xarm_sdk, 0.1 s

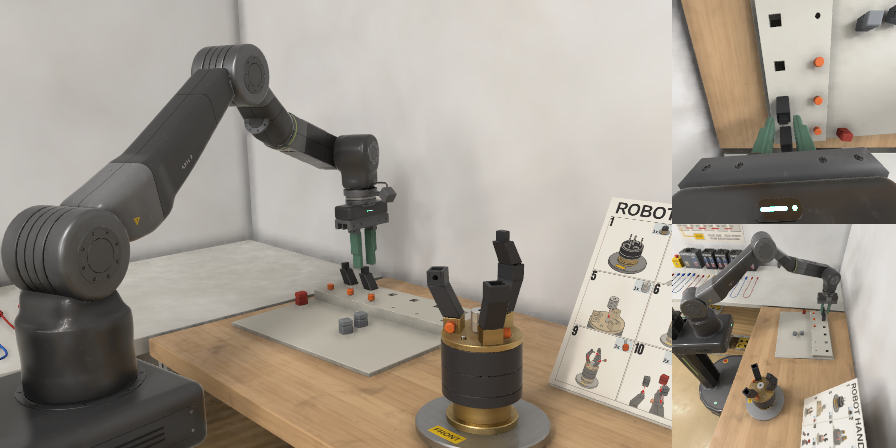R 758 96 88, 0 -3 -100, -100 10 0, 26. Base. Camera -393 -896 466, 72 67 -19, 67 -74 -4
arm.set_servo_cartesian([757.9, 95.8, 87.8, -179.9, -1.8, -95.5])
arm.set_gripper_position(201)
base.move(0.0, 0.0, 0.0)

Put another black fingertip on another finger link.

arm.set_servo_cartesian([758.3, 95.6, 76.5, -179.8, -1.8, -95.5])
base.move(-0.1, 0.0, 0.0)
